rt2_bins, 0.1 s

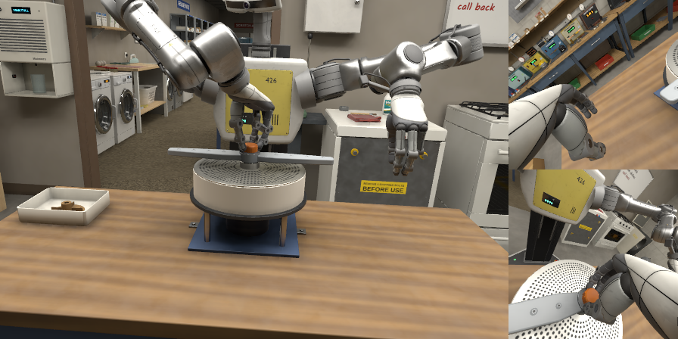R 550 4 1034, -1 0 -100, -75 67 1, 24, tips 15 29 134, 27 68 135, 6 71 135, -11 46 60. L 580 325 1016, 0 0 -100, -100 0 0, 58, tips 13 -14 134, 25 -88 136, 7 -88 136, -11 -43 71. Base. Camera 1382 58 1245, -95 -5 -31, -6 100 4

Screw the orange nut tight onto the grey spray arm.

0 128 128 128 128 128 128 211 128 119 130 129 133 129 128 132 129 128 128 128 128 128 128 128 128 128 114 128 128 128 128 128 128 128 128 128 128 128 128 128 128 128
